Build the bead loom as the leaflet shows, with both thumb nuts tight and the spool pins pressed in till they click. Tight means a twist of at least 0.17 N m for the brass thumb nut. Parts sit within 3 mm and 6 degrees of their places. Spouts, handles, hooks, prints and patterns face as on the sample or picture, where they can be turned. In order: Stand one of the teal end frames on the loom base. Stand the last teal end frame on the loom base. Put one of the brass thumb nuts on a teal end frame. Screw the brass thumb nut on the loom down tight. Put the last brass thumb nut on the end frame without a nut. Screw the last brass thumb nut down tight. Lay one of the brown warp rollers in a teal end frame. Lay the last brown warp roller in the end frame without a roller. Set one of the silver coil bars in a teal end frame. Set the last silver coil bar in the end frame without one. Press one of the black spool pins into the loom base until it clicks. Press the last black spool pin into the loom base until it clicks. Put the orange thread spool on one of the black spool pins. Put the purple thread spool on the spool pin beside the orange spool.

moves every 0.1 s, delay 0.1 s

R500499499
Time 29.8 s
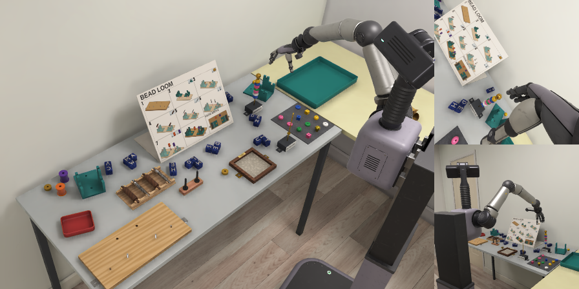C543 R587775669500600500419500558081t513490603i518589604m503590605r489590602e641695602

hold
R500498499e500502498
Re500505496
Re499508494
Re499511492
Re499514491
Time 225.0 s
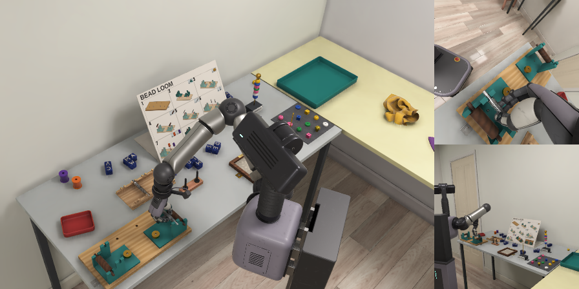C543 R480827508535587533437549439008t513528605i521549606m505549605r492536547e530742549

Re499501500
hold
hold
hold
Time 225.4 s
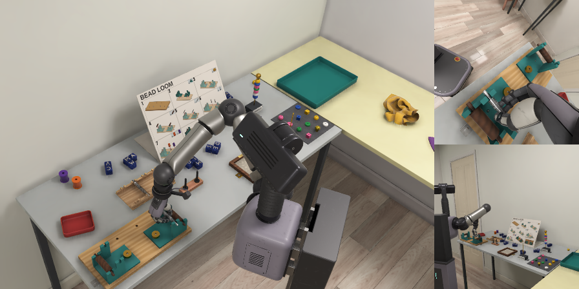C543 R480828509535587534438548439008t513528605i521548606m505549605r492536547e529743549

hold
R500500499t501513496m500497499
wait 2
R500500499500501500500t501506498i499497499m500498499
Rt500499500i500499500m500499500
Rt500498500i500502500m500501500
Rt500497500i500503500m500503500
Rt500497500i500504500m500505500
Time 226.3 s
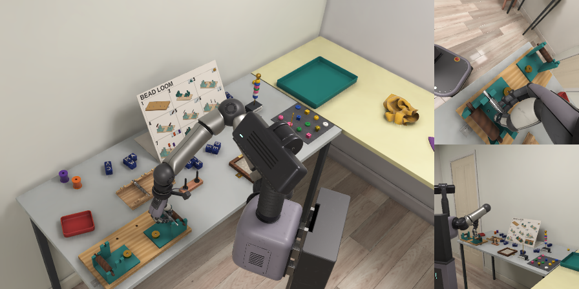C543 R480828509535588533437548439010t513526605i521549606m506549605r492536547e529743549

R500498499t500494500i500509500m500508500r500499502
R497491497t500496500r500499504
R493482497499499501500r500498505
R489470506497499504500i499501500r500499505
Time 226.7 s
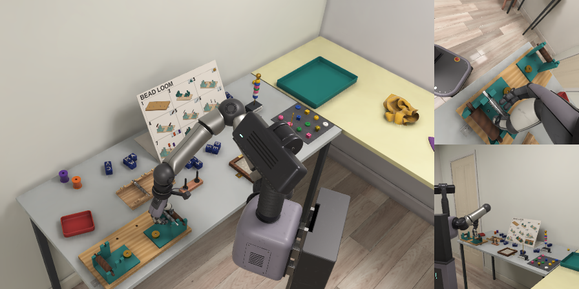C543 R480827508535587533437548439023t513521605i521557606m506556605r492535549e529743549

R486463519494500507500r500499505
R481468536492500509500
R477480548492500509500r500500502
R473491556492500510500
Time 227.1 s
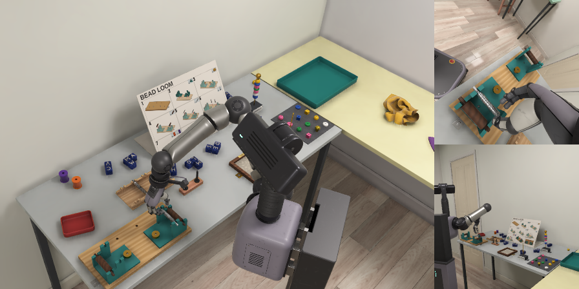C543 R476819511531590530435543437025t513521605i520558606m506558605r492533554e535742552

R471497558492501510500e512527516
R471503559491501510500
R472508558491501510500
R473517556491500511500
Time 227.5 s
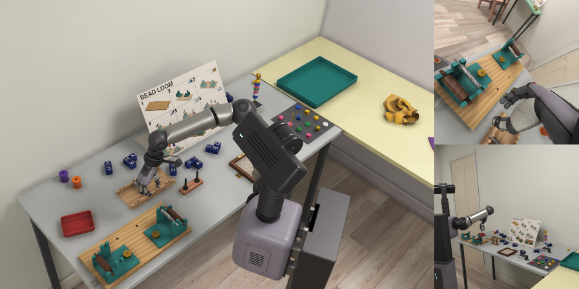C543 R465816531520596518431527433025t513520605i520558606m506558605r492534555e540750558

R475526552492500512500
R478536546492500512500
R482542539492501511500
R487541529493501509500
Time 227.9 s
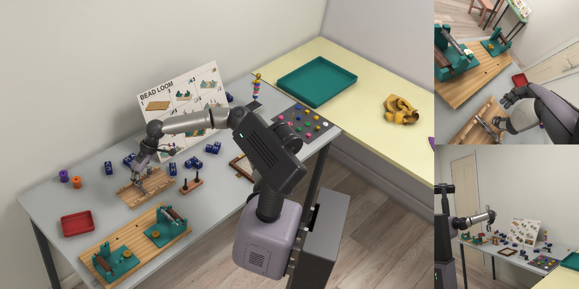C543 R455823548509599507429512431025t513520605i520558606m506558605r492534555e538760560

R491533519495500507500
R495521510
hold
hold
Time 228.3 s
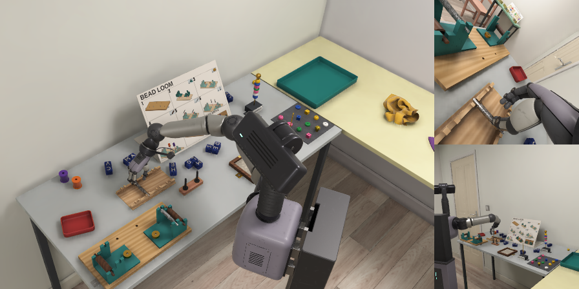C543 R451835555501600500428501431025t513520605i520558606m506558605r492534555e535769560

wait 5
R500498499
hold
hold
hold
R502509498t500501500i500499500
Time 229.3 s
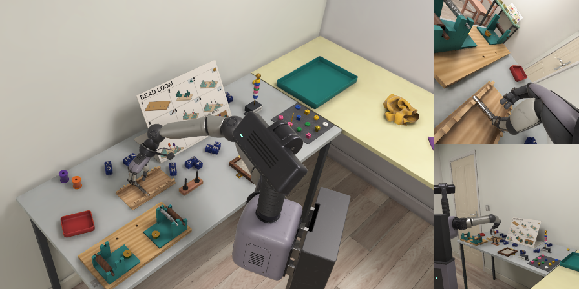C543 R451836556500600500428500431025t513520605i520558606m506558605r492534555e534770560

R503519498t500506499i500496499m500497499
R503526498t500503500i500498500m500498500
R502525498t500504499i500497499m500498499
R501517498t500499500i501500500m500501500
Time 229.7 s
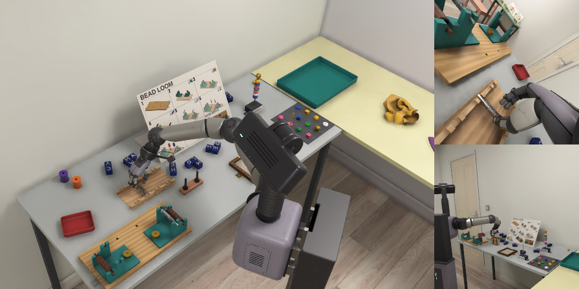C543 R451839556500600500428500431020t513523604i520555605m506556605r492534555e534772560

Rt500499500m500499500
Rm500500501
Ri500501500
hold
